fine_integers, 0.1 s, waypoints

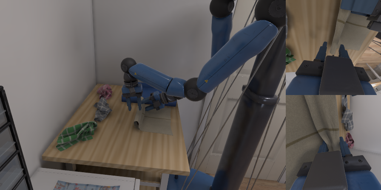R 446 -126 40, 87 -8 -49, 49 -5 87, 40. L 486 -13 96, -17 2 -98, -98 9 17, 42. Base. Camera 480 828 583, -3 -90 -44, -100 0 6
44599,-12638,3984,16367,14895,8688,3966,48616,-1268,9597,20350,-22278,-1949,4176,0,0,0

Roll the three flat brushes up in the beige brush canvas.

44478,-12637,4215,15412,14008,9520,3821,48678,-1219,9628,20394,-22318,-1899,4176,-8,1,0
